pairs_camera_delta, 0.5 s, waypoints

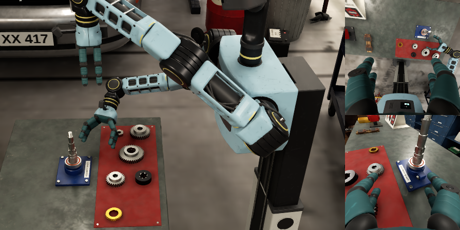R -277 93 1886, -27 89 -37, -96 -20 22, 100, tips 19 -58 131, 19 58 131, -19 58 131, -19 -58 131. L -220 -128 1383, -3 81 59, -16 -59 79, 112, tips 19 66 131, 19 -66 131, -19 -66 131, -19 66 131. Base. Camera 1278, 3 -81 -59

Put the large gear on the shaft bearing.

R: position x=+122 y=+6 z=+10 rotation rx=-0.5 ry=-0.2 rz=-0.4 grip=+1 thumb thumb_x=+0 thumb_y=+0 thumb_z=+0 index index_x=+0 index_y=+0 index_z=+0 middle middle_x=+0 middle_y=+0 middle_z=+0 ring ring_x=+0 ring_y=+0 ring_z=+0 | L: position x=+0 y=+0 z=+0 rotation rx=+0.0 ry=-0.1 rz=+0.2
